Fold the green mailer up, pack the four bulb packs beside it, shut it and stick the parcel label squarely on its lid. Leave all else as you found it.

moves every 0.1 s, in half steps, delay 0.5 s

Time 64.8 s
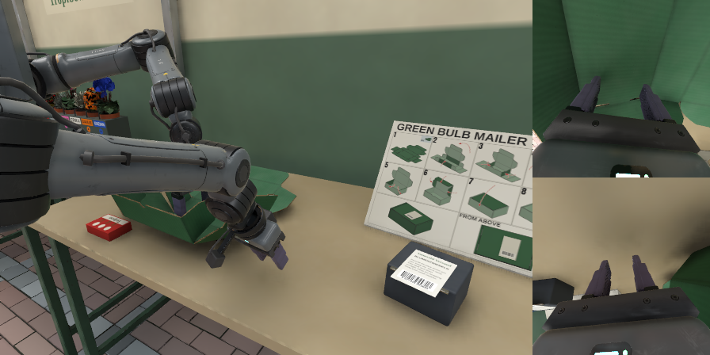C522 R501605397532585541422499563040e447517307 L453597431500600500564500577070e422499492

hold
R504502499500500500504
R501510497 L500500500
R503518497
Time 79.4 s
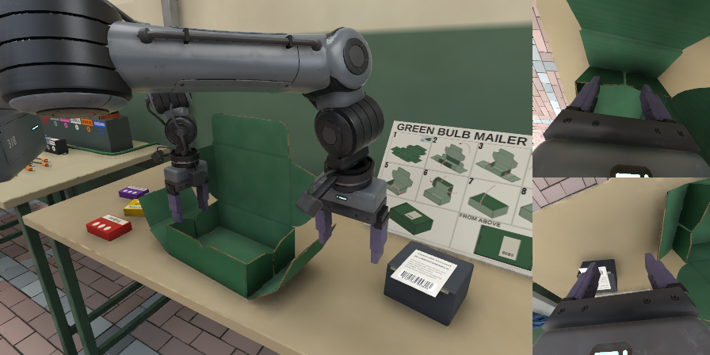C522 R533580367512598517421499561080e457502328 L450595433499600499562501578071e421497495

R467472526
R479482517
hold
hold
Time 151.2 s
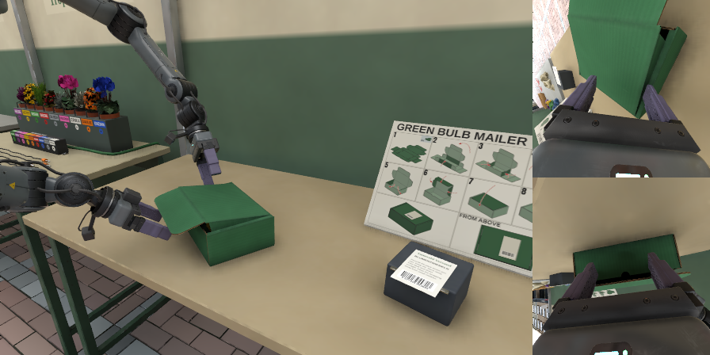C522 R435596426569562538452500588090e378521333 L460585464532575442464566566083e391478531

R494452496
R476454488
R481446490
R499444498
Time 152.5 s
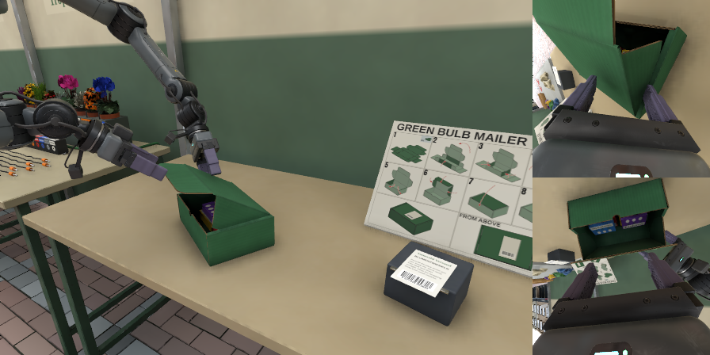C522 R437562427569562538452499588090e378519325 L459585464532575442464566566083e391478531

R508520503500500500500e510502505
R502528499e508502505
R503530501e504502505
R508532503503500497500e503504507
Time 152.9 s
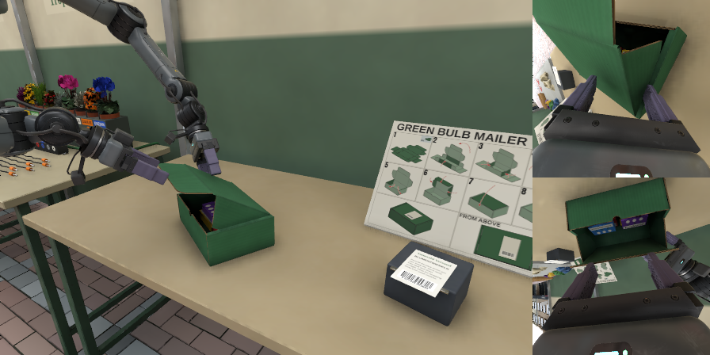C522 R438565427571559539452500588090e378519325 L459585464532575442464566566083e391478531

R511534506505500492500e502504512
R516536509508500486500e503506518
R524538512509500484500e506508526
R530538516508500486500
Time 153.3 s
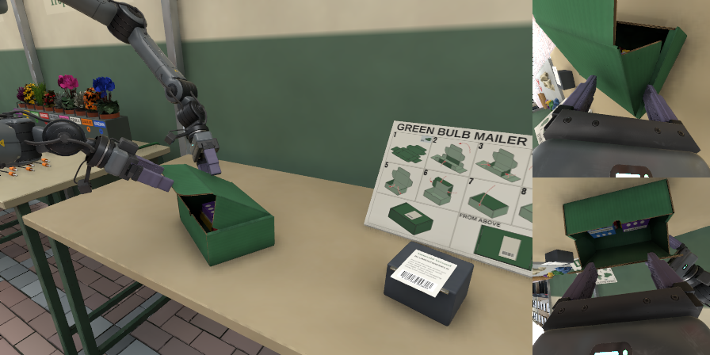C522 R439570428571558539452500588090e380519327 L460585464532575442464566566083e391478531

R535532519505500490500
R538524520
R535512519501502497500
R532504517
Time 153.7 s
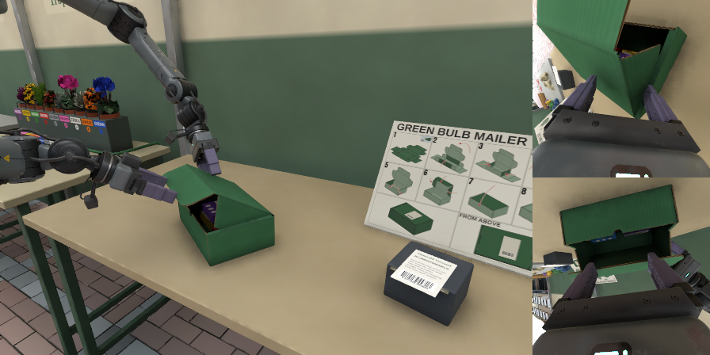C522 R441577429575552541452500588090e380520329 L460585464532575442464566566083e391478531

R524498512
R518496508
R513500506
R513502506 L495510498503500501500
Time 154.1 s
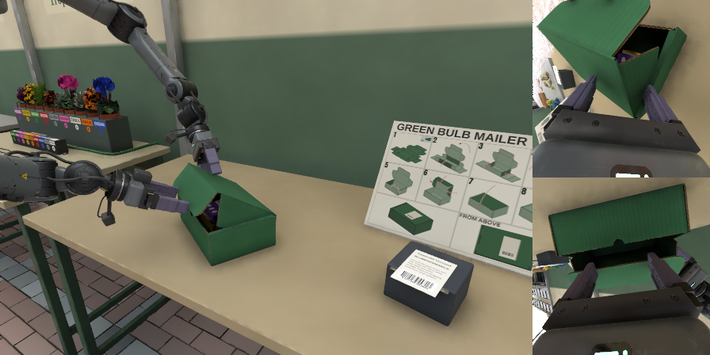C522 R447585432578545543451500587090e382522335 L460585464532575442464566565084e391478531

R510504505 L496512495508500505500
R506508500 L497516493517502511500
R503510497 L498518490524502512500
R501508497 L498520490527500515500
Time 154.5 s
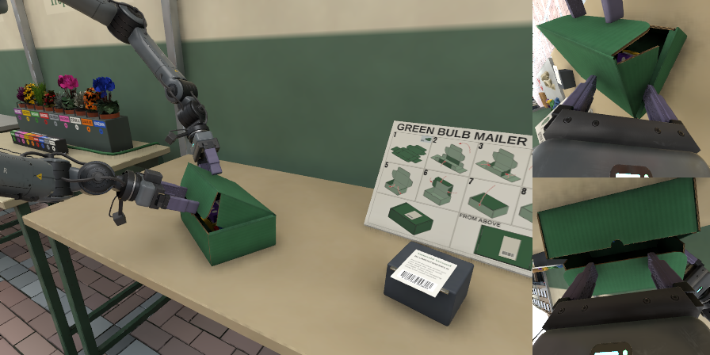C522 R451586435578545543452500588090e384522338 L460585465532575442464567565084e391478531

R497504497 L499520492527500515500
R495500493 L497520493525500514500e532506460
L496516495514500509500e516510475
L496512495
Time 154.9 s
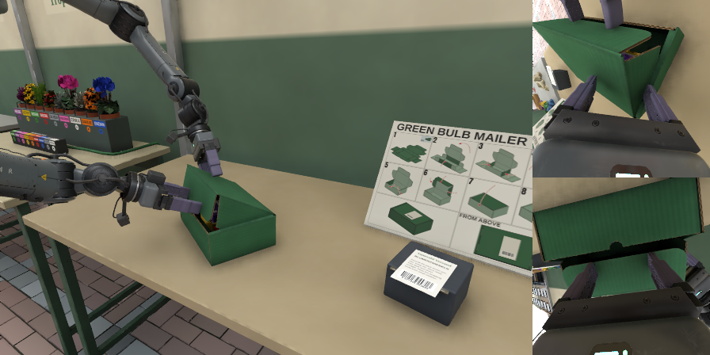C522 R452587435578545543452500588090e384523339 L460586464529580447461561570084e394477529

hold
hold
R496498495500500500500 L495510498505500502500
R490496491 L496514495511500506500e508512477
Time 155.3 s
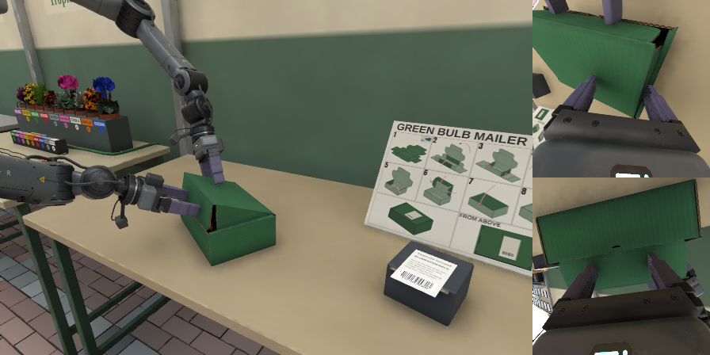C522 R451588435578544543452500588090e384523339 L461588463520591465456541580084e401475522

R476490483 L497516497514500509500e512514470
R464484480500498500500 L497516497519500510500e518510463
R457474478 L495518498524500512500e524512450
R462466478 L494518500525500516500e524516439
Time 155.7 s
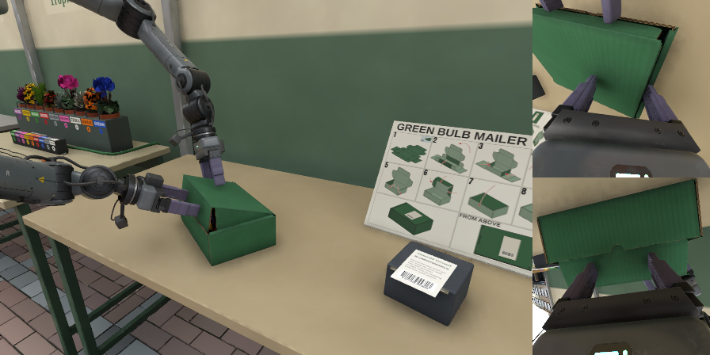C522 R451588435579544543452500588090e384523339 L461589463519592466455539581084e402475520

R475478486 L493516503525500516500e522514436
L493514505525500514500e520514436
L494512507524500512500e514516437
L496512506521500511500
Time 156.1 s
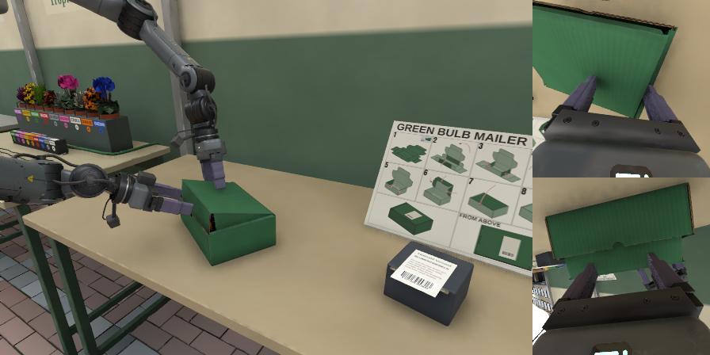C522 R446585432578544543452500587090e381522335 L461590462513596477453527584084e406477515

L498508505516500507500
R498494501 L498504507510498505500
R492464497 L498490507
R489434487e503490469 L498470507
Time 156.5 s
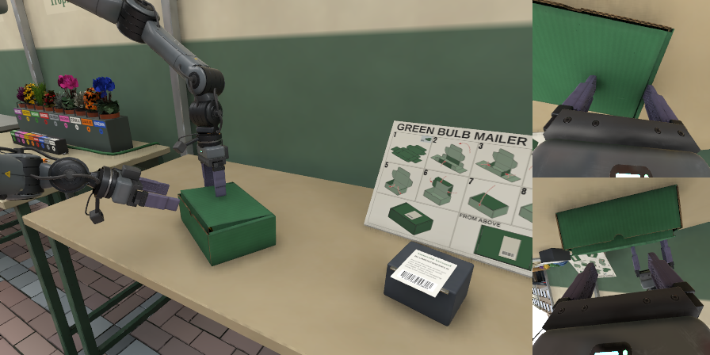C522 R441581429578544544451500587090e379521330 L461592462502600495452506588084e411479501

R509418473494498496500e518482457 L500450504
R542420458485496489460 L503440501500502500500
R574444448476492483460 L506436504500510500500
R592470445471488479460 L505434507500518500460
